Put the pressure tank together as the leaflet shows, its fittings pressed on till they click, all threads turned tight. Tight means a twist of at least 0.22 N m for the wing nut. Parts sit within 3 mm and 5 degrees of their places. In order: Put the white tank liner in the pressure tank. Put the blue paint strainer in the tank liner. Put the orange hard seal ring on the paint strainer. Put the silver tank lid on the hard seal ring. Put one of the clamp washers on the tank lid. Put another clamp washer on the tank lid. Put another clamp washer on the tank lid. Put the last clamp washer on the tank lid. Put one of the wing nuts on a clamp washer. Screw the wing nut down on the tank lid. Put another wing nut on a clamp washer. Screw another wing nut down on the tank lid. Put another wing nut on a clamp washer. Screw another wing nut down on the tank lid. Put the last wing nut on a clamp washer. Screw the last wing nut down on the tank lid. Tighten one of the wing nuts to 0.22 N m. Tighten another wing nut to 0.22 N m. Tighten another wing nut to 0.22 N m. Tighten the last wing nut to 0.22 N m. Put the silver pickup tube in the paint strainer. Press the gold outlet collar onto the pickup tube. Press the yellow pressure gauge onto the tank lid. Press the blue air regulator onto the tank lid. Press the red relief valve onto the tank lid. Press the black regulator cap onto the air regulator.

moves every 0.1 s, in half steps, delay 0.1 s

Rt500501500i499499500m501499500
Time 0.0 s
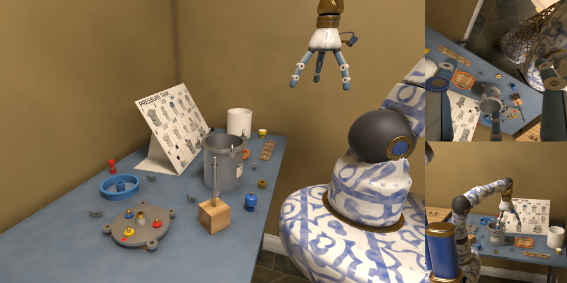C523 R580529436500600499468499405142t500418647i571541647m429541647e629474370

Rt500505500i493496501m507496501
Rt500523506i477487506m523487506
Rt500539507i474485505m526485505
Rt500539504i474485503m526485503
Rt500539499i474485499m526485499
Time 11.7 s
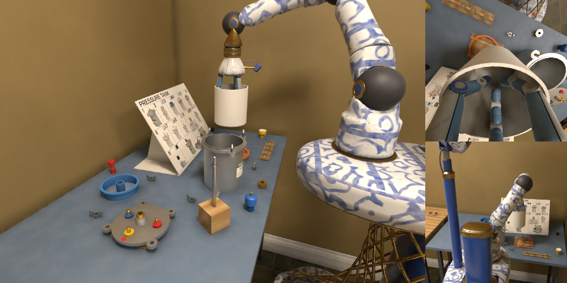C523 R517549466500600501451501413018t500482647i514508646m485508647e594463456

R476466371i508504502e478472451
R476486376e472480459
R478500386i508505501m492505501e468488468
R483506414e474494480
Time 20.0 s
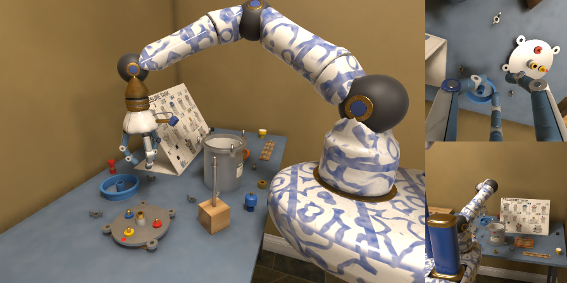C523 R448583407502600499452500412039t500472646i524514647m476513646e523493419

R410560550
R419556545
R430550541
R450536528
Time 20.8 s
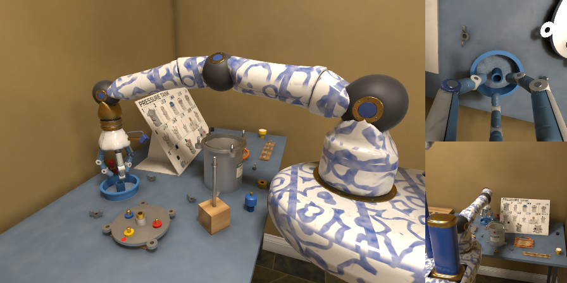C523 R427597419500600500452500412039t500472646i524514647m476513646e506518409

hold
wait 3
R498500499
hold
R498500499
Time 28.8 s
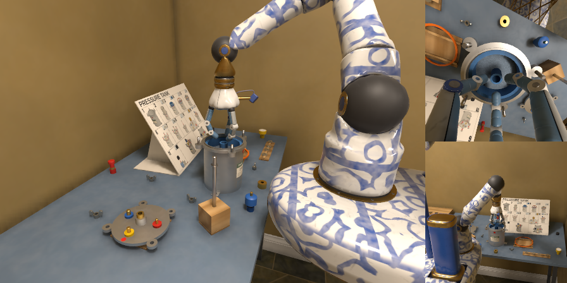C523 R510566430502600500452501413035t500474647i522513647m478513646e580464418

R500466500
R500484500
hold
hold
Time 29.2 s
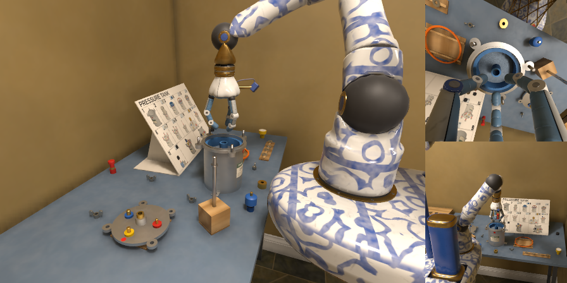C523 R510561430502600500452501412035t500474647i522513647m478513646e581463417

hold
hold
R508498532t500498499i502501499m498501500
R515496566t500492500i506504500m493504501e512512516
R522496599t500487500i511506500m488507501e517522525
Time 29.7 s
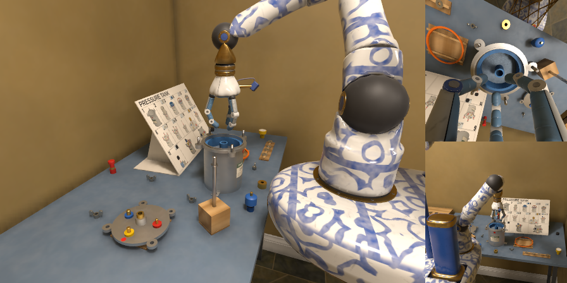C523 R512561437502600499452501412039t500472646i524514647m476514646e582465418

R526498616501500503500t500483500i515508500m485509500
R526508620t500483500i516509500m484509500
R526522614t500482500i516510500m484509500
R521554597t500482500i516510500m483509500
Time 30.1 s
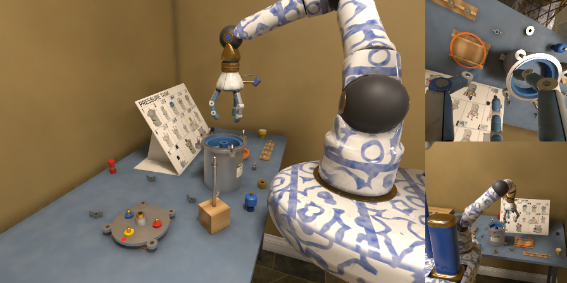C523 R517563461501600499452499412080t500451647i541524647m459524647e586474427

R516584577504500502500t500482500i517510500m483510500
R513604565t500482499i517509499m483510499
R512612558t500482499i516509499m484510499
R510608552t500487500i514508499m486508499
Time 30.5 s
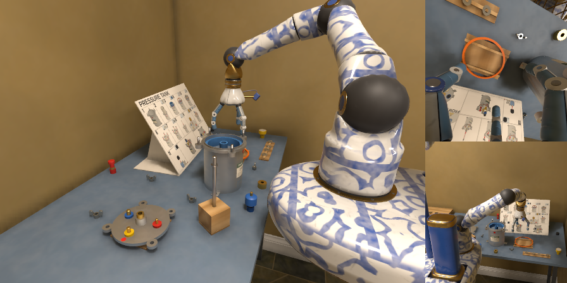C523 R521583476501600499452500412127t500428646i562535647m438536647e584489438

R509596545502502501500t500493501
R507570534t500495500e489544519
R505544519504500502500
R500520509
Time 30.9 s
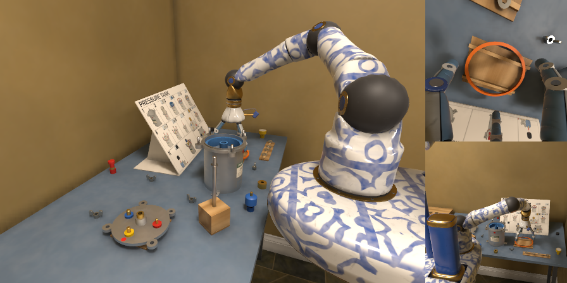C523 R523599484501600499452500412142t500418647i571541646m429541646e582499443

hold
hold
hold
hold
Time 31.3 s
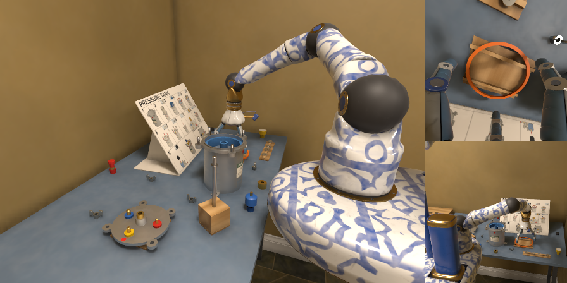C523 R522600484500600500452501412142t500418646i571541646m429541646e582500443

R499526497
R498548495
R498546495
R499530497499500502500
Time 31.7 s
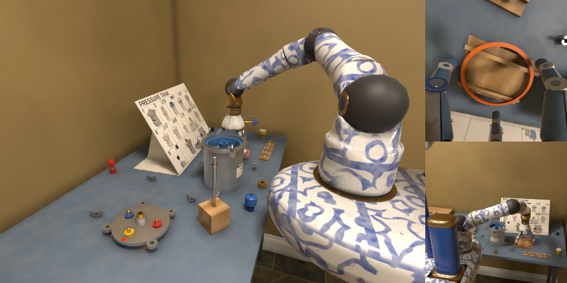C523 R522606484500600500452500412142t500418646i571541646m429541646e581503444

R500514500
hold
R500500500
hold
hold
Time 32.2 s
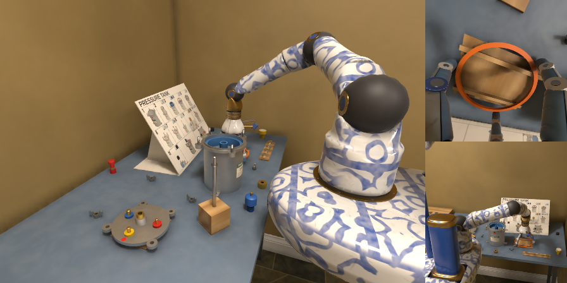C523 R522609483500600500452500412142t500418646i571541646m429541646e581505444

hold
Rt500506500i495497500m505497500
hold
Rt500506500i495497500m505497500
Rt500501501i497498501m503498501
Rt500506503i491495504m509495504
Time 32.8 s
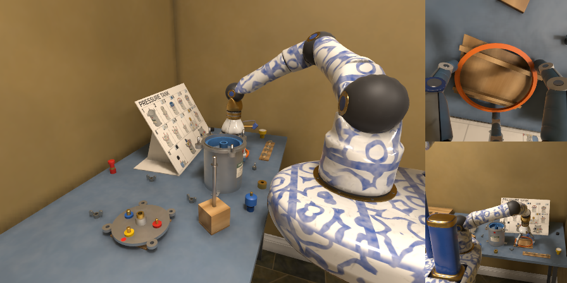C523 R522609483500600500452500412139t500422646i567539646m433539646e581505444

Rt500511504i484491505m516491505
R500484500t500513503i483491504m517491504
R499458497
R499426488500496500500
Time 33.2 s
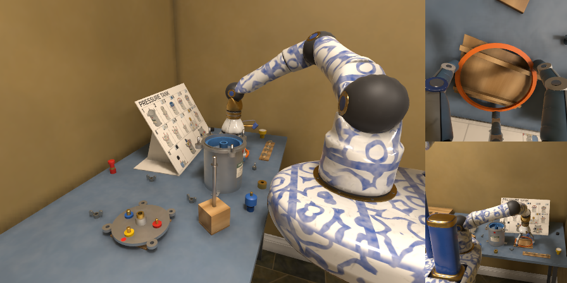C523 R522607483500600500452500412137t500423647i566538647m434538647e582503444

R495400476501490498500
R493390462501486498500
R490390452498484499500e512426462
R489392445498480499500
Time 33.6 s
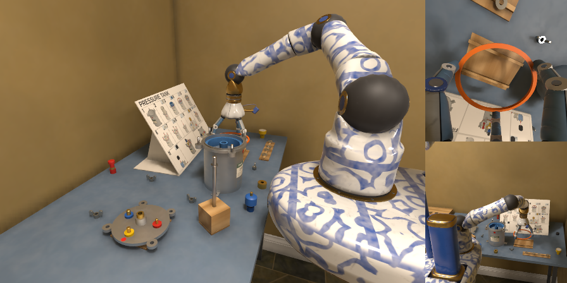C523 R521586477500600501458501409137t500423647i566538647m434538647e585488437

R488396438498478499500
R484408427498474499500
R481426413498468499500
R478450396498464499500
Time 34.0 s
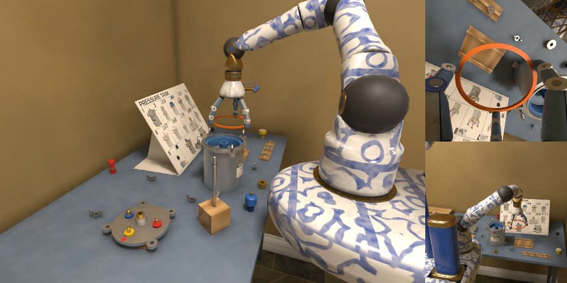C523 R518567466500600501472501404137t500423647i566538647m434538647e587478430

R475476387498460499500
R475494388498460499500
R478506396498462499500e487482485
R483510418498470499500
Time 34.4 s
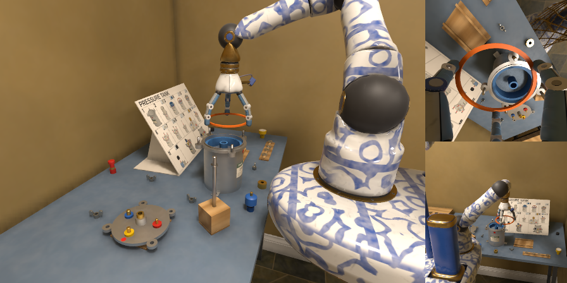C523 R513561440500600501503501400137t500423647i566538647m434538647e587469423

R489510445497480501500
R493508471497490501500
hold
R499502497498498499500
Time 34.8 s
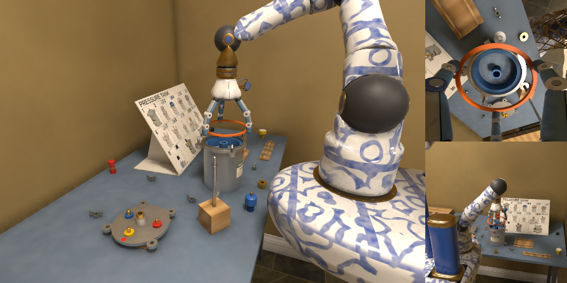C523 R510563430500600501516501401137t500423647i566538647m434538647e585469422

hold
hold
hold
R497518501
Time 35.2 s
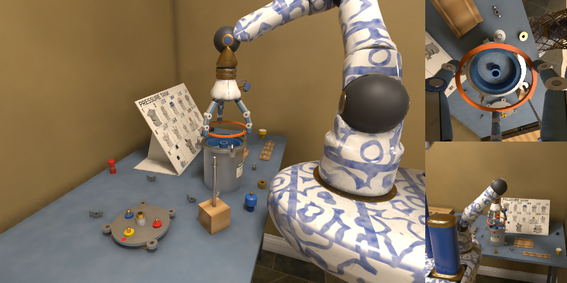C523 R510563430500600500516500401137t500423647i566538647m434538647e585469423

R496536500497500501500
R497542501
R500538500
R500528500
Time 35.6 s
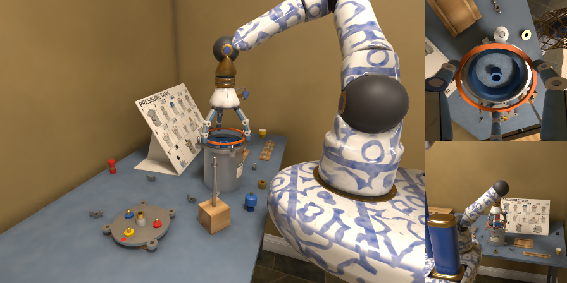C523 R510571430500600499516499401137t500423647i566538647m434538647e583472426

R498516499
R500508500t500510502i483491504m517491504
hold
hold
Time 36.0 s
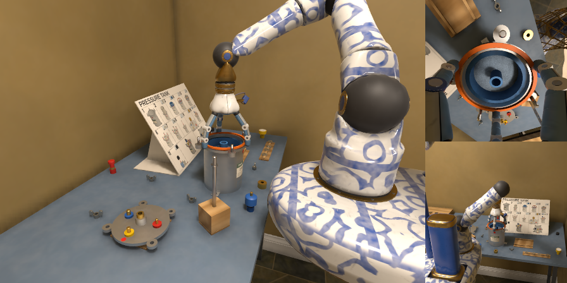C523 R510573430500600499516499401137t500423647i567538647m434538647e582473427

R500500500500500500500
hold
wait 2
R500500500500500500500
hold
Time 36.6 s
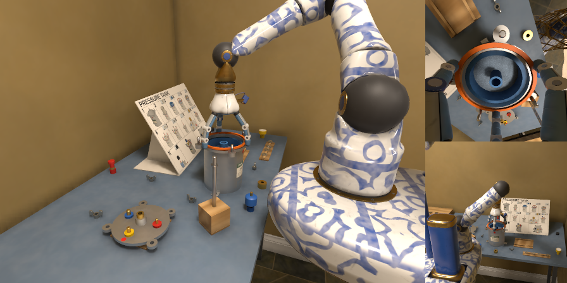C523 R510573430501600499516499401137t500423647i567538647m434538647e582473427

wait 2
Ri483492504m515492504
R500502500499500502500t500505501i492496502m507496502
R500504500t500499500i501500500m501500500
Ri501500500m499500500
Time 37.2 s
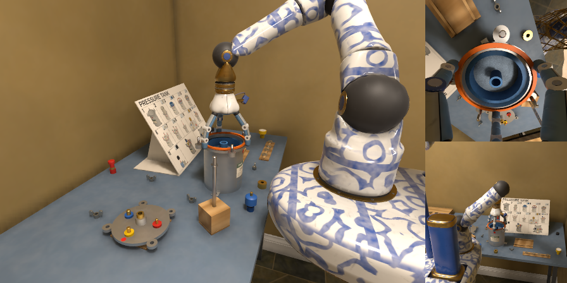C523 R510573430501600499516499401139t500422646i568538646m434538647e582473427

Rt500499500i501501500m499501500
Rt500499501i501501501m498501501
R500496500t500497501i502501501m498502501
R498470499t500497500m498501500
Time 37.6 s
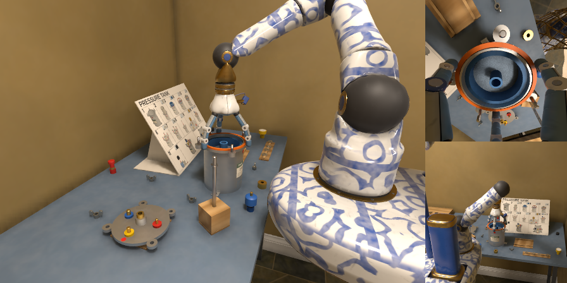C523 R510573430500600499516499401142t500419647i571540647m431540647e582473427

R495444496500504500500t500499500
R482442481500516500500
R465452465500532500500i500501500m499501500
R441472441498550499500
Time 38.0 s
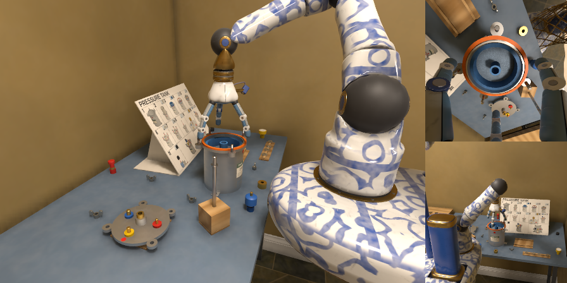C523 R506562426500600500504500400142t500418647i571540647m430540647e581467422

R423492422498564499500m499501500
R413506414498572499500
R411512413500574500500
R415526415500572500500
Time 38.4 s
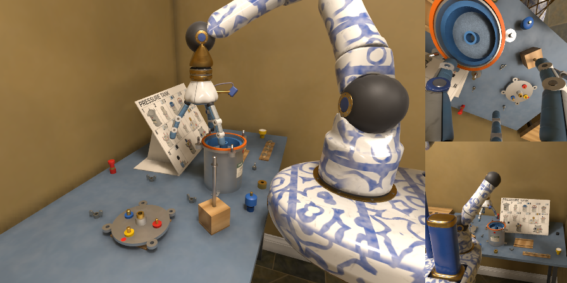C523 R491562411500600500461500408142t500418647i572541647m429541647e566464417

R420544419500568500500
R424562425499564502500
R428572429499560502500e404548495
R431576433499558502500e409572513
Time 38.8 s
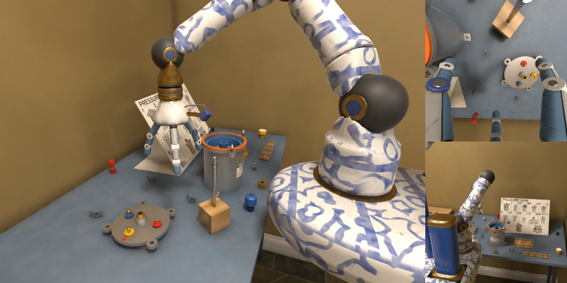C523 R471574393501600500418501442142t500418647i572541647m429541647e538470411

R432576435499558502500e413588519
R435572439499554502500e422592514
R443564445499548502500e433588508
R460546461501536503500e455568504
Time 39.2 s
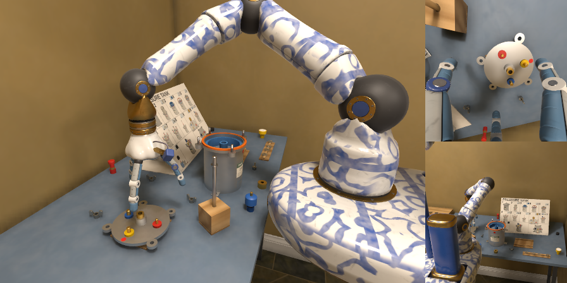C523 R458590379502600500402501478142t500418647i572541647m429541647e521489413

R476528476501522503500
R489512491498510504500
R496504498
hold
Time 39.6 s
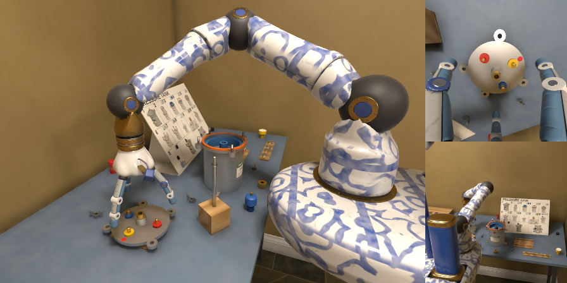C523 R455594376500600500401500489142t500418647i572541647m429541647e517494413

hold
hold
R501524498
R501550498
R499560497
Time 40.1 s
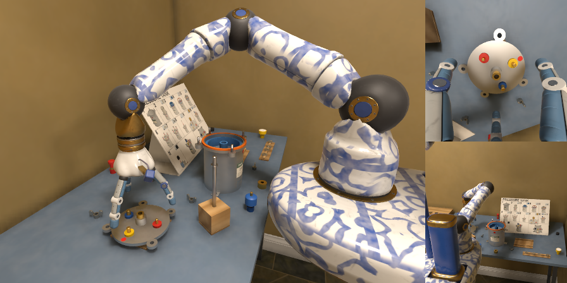C523 R455597376500600500401500488142t500418647i572541647m429541647e516497413

R500554500
R501540498
R500526500502500501500
hold
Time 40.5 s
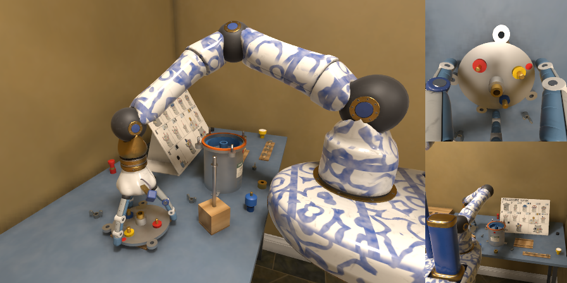C523 R455608375500600500401500488142t500418647i572541647m429541647e513502412

R500502500
hold
hold
Rt500505500i495497500m504497500
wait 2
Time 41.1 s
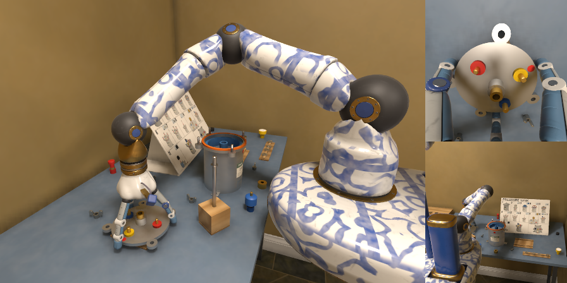C523 R455608376500600501401500488142t500421647i569540647m431540647e513502412

Rt500503499i502501500m503499499
Rm503499499
Rt500503499m503498499
Rt500498500m504498500
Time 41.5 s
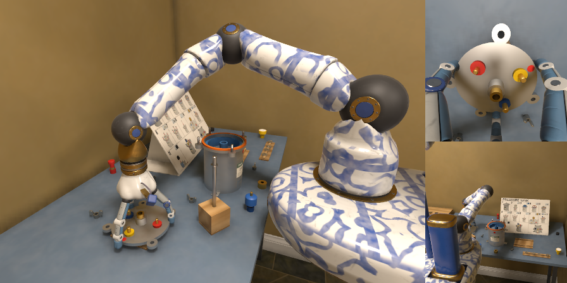C523 R454608376500600501401500488138t500423646i571541647m437536646e513502412

Rm504497500
Rt500504502i494497502m505497502
Rt500515503i482490505m517490503
Rt500525503i470482506m529483502
Rt500526502i467480505m534480500
R502482501500498500500
R505452504500496500500i469480505
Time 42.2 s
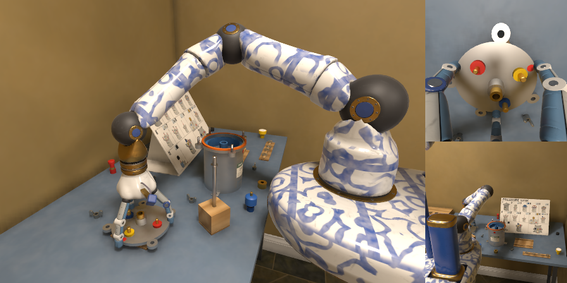C523 R455608376500600501401500488131t500426647i566540648m440536647e513501412

R517418516500486500500t500526502m530480500
R534394532500472500500i471480505m529479500
R545386548500462500500
R553386554501456498500
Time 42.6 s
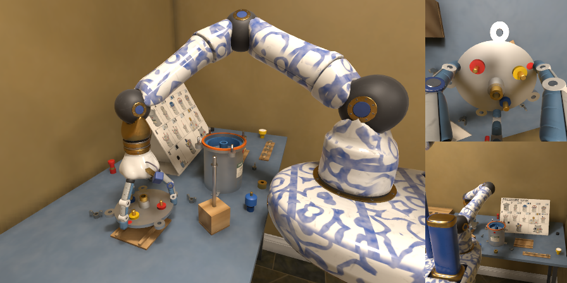C523 R458594379499600500403500478131t500426647i566540648m441536647e521493416

R555388555501454498500
R557390555501454498500
R559398559501452498500
R562412562501448498500t500527503i472479504m528478500
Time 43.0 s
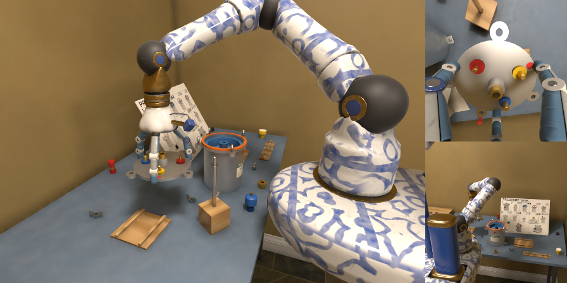C523 R471567392499600501418500443130t500425647i566539648m441536647e545478424

R571438573501440498500
R581472584501432498500
R588498593501426498500
R592510595501424498500
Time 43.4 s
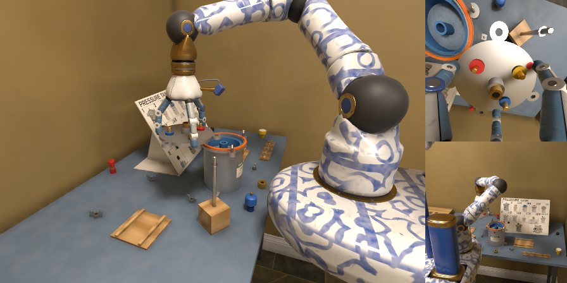C523 R487557408499600500452500412130t500425647i566539648m441535648e567480432

R589514591503426499500i473479504
R583514584503430499500e594550526
R569514567502444496500
R547512547502464496500i474479504m527478500
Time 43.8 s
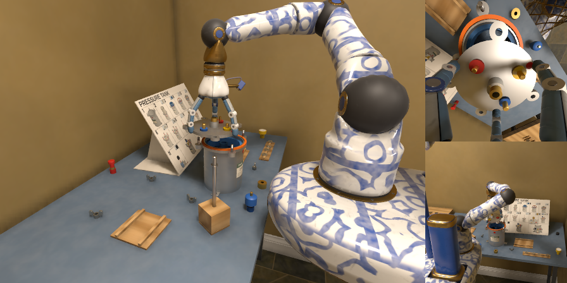C523 R505561426499600500503500400130t500424647i566539648m441535648e588489437

R524508524503480499500
R509502508
hold
R499496502501500498500m526477500
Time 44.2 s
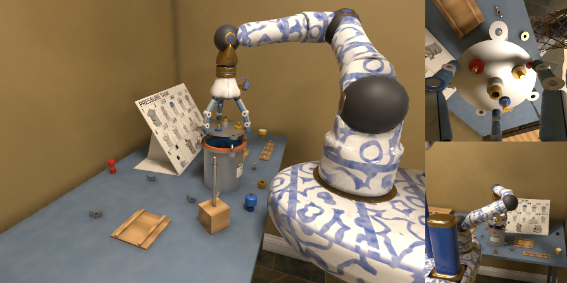C523 R510563431500600500516500401131t500424647i566538648m441535648e591491438

hold
hold
hold
hold
R498512490497504497500t500529503i475479504m526477500
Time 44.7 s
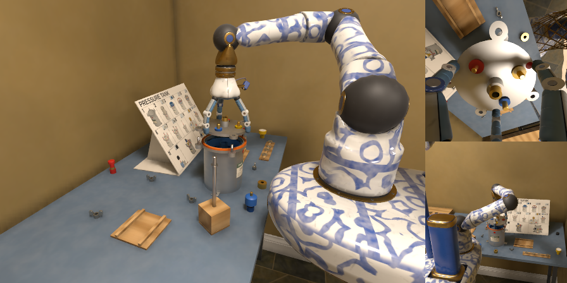C523 R510562431500600500516500401131t500424647i566538648m441534648e591491438

R496526483496506494500
R497526488497506497500
R500518496498502499500
R500508500i476479504
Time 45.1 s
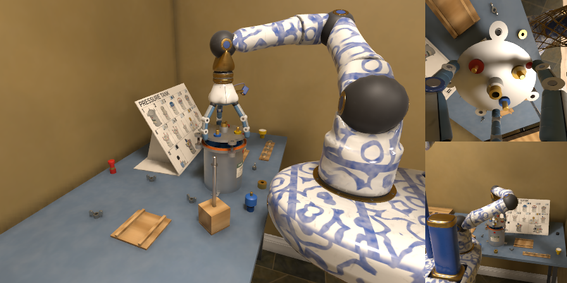C523 R509567429503600498513498401131t500424647i566538648m441534648e588493439

hold
hold
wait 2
Ri477479504m525477500
R500502500
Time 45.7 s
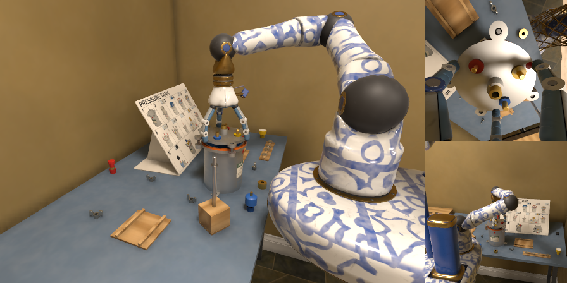C523 R509568429503600498513497401131t500424647i566538648m441534648e588493439

R502510501
R502514501
R500512500
R501508498i478480504m524477500
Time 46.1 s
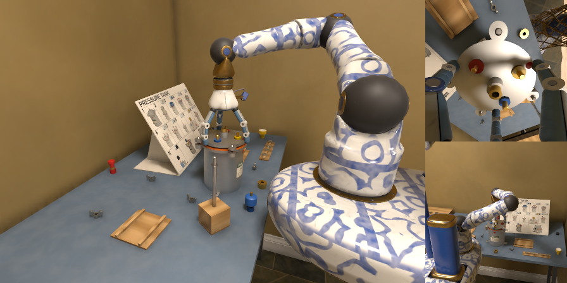C523 R509571429503600498513497401131t500424647i566538648m441534648e587494440

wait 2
R500500500
Rt499530503i479480504m524477500
R500502500t499522502i479484504m520484501
Rt500515503i486488504m515488503
Rt500508504i496495502m501497503
Rt500501502i503502499m495503501
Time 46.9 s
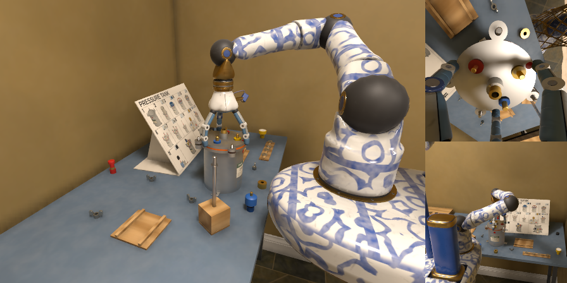C523 R509572429503600498513498401132t500423646i566538648m440534648e587494440

Rt500496500i505503498m490506498
Rm491506498
Rt500497500
Rt500498500
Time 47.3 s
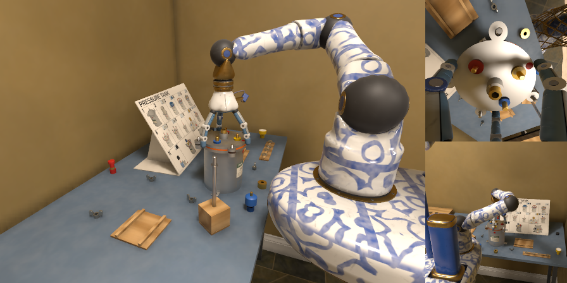C523 R509572429503600498513498401142t500419647i570540647m431540647e587494440

hold
R500488500
R500470500t500501500
R502462501e504490495
